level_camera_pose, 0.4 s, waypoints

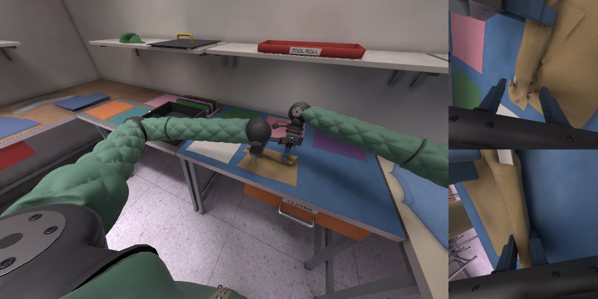R 272 480 486, -20 89 -40, 40 45 80, 20. L 164 447 517, 27 81 52, -36 59 -72, 57. Base. Camera 1268, 0 66 76, 100 0 0
R568620372480589460540545580020 L541612379527581552464559428057 B500500500

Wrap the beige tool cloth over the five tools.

R568620371480589460540545580018 L542611381515594531458534416057
